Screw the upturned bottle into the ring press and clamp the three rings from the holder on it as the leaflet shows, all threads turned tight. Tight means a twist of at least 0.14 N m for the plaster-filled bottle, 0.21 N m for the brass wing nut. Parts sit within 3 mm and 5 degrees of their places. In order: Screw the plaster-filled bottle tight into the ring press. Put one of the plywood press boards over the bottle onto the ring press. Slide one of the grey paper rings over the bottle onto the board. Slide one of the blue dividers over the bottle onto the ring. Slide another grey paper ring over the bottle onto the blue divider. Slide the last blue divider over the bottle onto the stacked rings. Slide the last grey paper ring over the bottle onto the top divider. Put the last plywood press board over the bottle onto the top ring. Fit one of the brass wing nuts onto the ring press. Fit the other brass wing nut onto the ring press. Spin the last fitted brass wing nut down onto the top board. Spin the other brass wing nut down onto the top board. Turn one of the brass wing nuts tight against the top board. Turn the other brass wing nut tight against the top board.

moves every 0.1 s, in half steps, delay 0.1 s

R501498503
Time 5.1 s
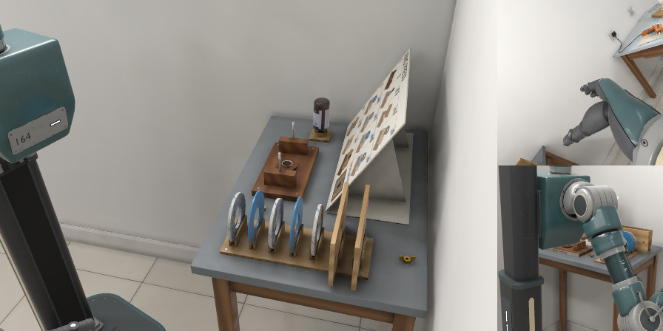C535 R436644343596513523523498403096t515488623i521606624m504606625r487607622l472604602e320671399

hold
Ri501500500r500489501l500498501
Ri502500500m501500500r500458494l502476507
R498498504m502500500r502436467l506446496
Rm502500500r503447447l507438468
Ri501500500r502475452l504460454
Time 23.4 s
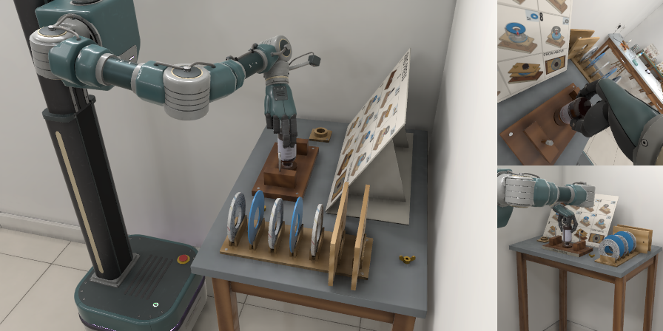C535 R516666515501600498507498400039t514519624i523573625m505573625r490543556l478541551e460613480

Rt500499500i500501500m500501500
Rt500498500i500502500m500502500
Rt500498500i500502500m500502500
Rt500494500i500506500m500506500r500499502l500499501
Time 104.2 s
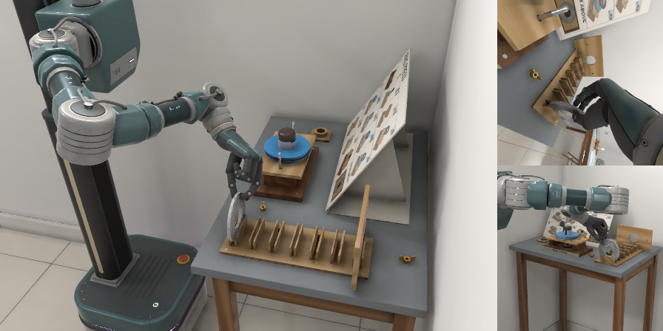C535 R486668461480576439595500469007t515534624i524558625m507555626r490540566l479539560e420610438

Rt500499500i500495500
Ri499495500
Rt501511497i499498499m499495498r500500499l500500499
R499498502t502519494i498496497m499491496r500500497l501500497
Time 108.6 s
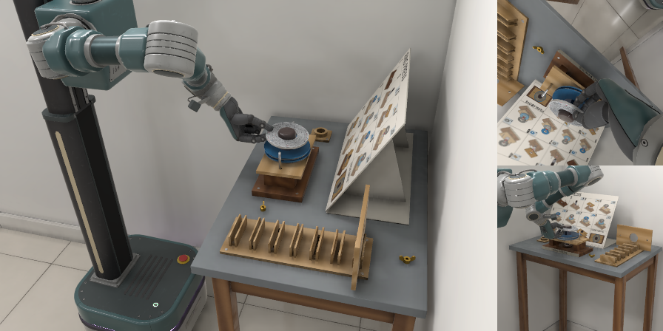C535 R504664520595509469491600500001t515536624i524554625m502551625r490543556l478542551e457588474

hold
R499500502t500511497i499496499m502494497
Rt500500501i500499500m500499500
Rt500499500i500501500m500501500
Rt500499500i500502500m499502500
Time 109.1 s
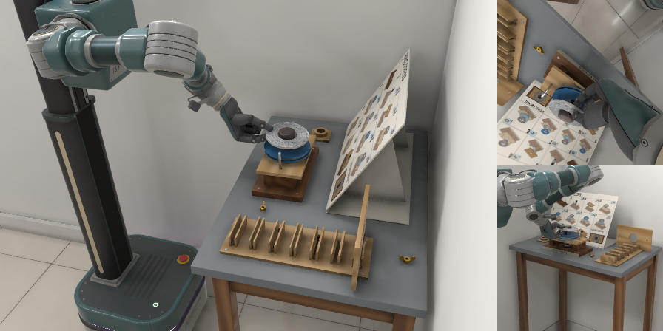C535 R504664520595509469491600501003t515535625i524554625m503552625r490543556l478542551e457588474

Rt500499499i500503500m499503500
Rt500498499i500504500m499504500
Rt500492499i500510500m501511500r500499502l500499501
Rt500489500i500514500m501515500r500498506l500498505
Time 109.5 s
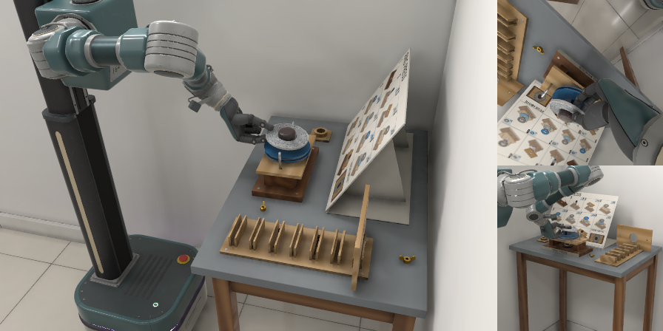C535 R504664520595509469491600500008t514533624i524557625m501555625r490543556l478542551e457588474

Rt501492500m504515500r500498504l500499504
Rm503517501r500498507l501499506
Ri500504500m503517502
Rm504518502r500499505l501499504
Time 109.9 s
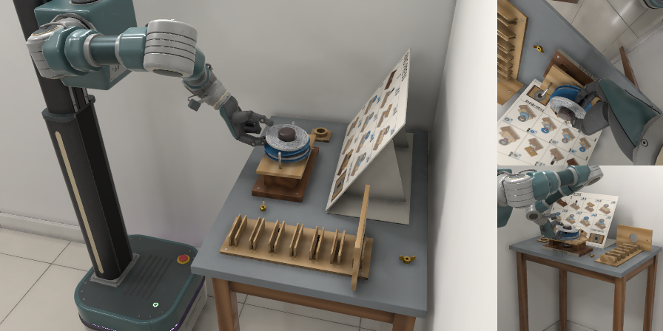C535 R504663520595509469491600501027t515523624i524569625m504561622r490541561l478540555e457587473

Ri500503500m505519503r500500502l500500502
Rm505520504
R498508499i500500501m504521504r500500501l500500501
R494510499m504522505e500518496
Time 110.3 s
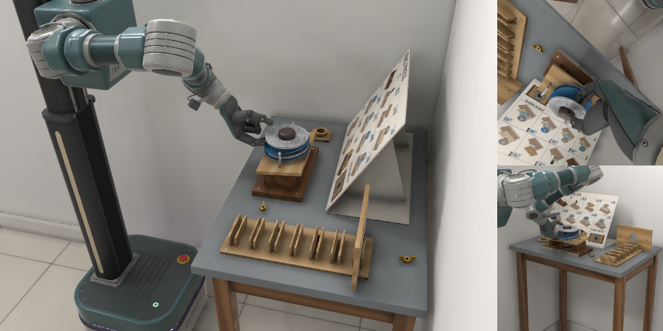C535 R504663521595509470491600501030t515523624i524572625m507564622r490540566l478539559e457587473

R488514501i500499500m504522504e500528491
R487514500m502523504e499532493
R491510500m501519503e500524496
R490510502m500517504e502518501
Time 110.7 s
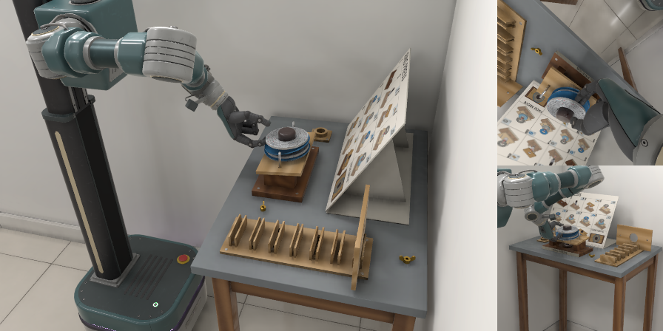C535 R502664521595510470490600501033t515523624i524571625m509572624r490540566l478539560e457591472

R489510503m500516504
R487512504
R484508505m500515503
R487498502500502500500m499511502
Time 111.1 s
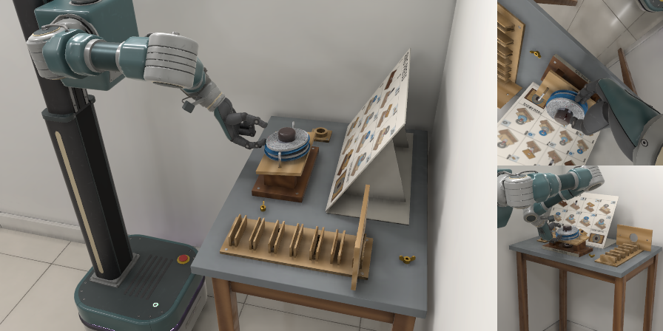C535 R500665521595509470491600501036t515523624i524571625m508576626r490540566l478539560e457593472

R485484503506508497500m498500500
R478472500515518492500m498488498
R477466492525532486500m499486497
R481462485537546481500m500489498
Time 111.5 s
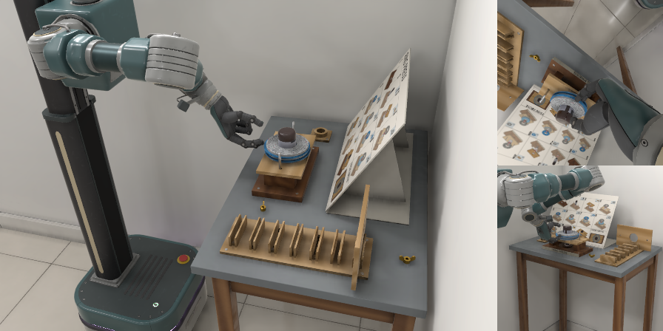C535 R497663521593509465493600506039t515523624i524571625m507582628r490540566l478539560e456593471

R487460477546558477500e487508477
R492460471551562475500e482510475
R505462464551562475500e475510462
R520468452551562475500
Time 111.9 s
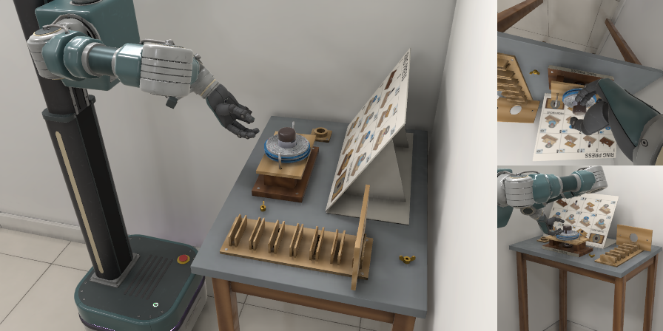C535 R493655515576511436515593533033t515523624i524571625m506571626r490540566l478539560e454595467

R541470438549560476500
R559476425546556477500
R576476415543554477500
R583480410543552477500
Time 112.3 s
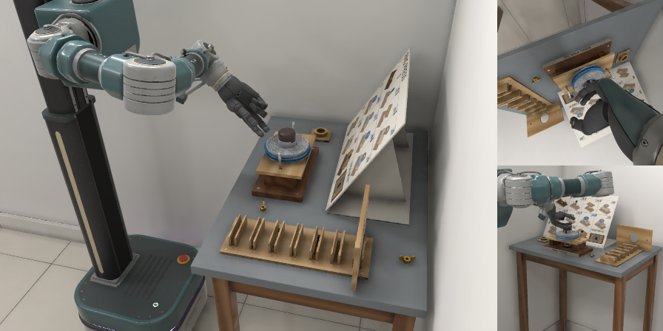C535 R499650502548526416547573550033t515523624i524571625m506571626r490540566l478539560e446599456

R585480411543552477500
R584480408543552477500
R584478408542552479500
R583478406542552479500
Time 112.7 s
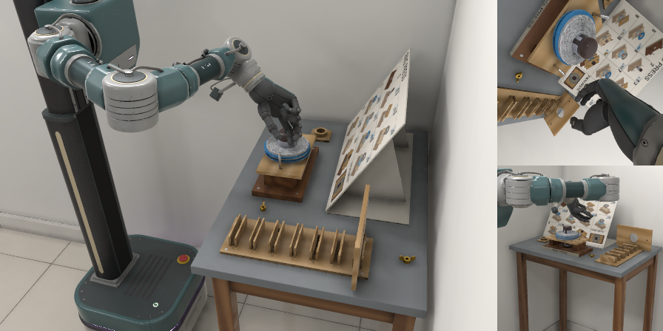C535 R515647484521547414575549545033t515523624i524571625m506571626r490540566l478539560e439602450

R583478406543552477500
R582480403543552477500
R580482406542550476500
R576490411542550476500
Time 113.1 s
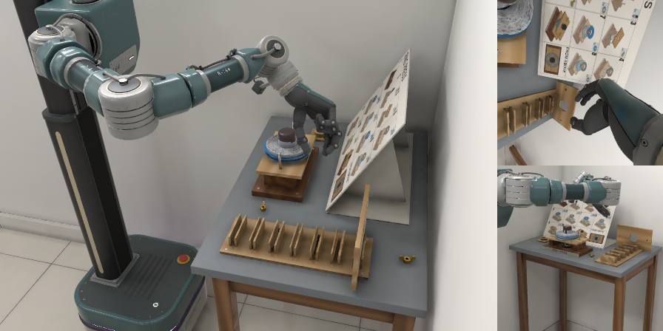C535 R530644464500570428594525524033t515523624i524571625m506571626r490540566l478539560e438605449

R568504416541550478500
R558520424541550478500
R545534435538546479500
R535542446533540481500
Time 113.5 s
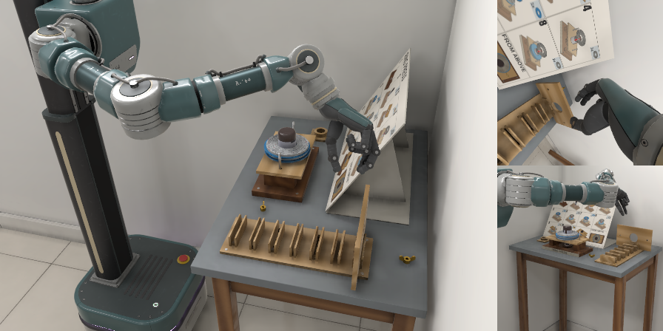C535 R544646445490590457599506490033t515523624i524571625m506571626r490540566l478539560e444608455

R525538461525530486500
R516528477516522490500
R509514491510512494500
R503506499
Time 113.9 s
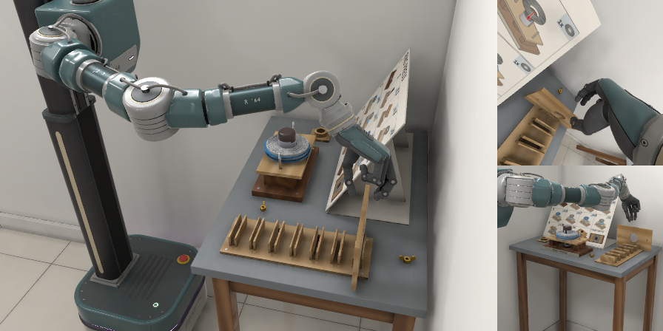C535 R549653438491596474596501472033t515523624i524571625m506571626r490540566l478539560e447611458

hold
hold
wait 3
R497496505
hold
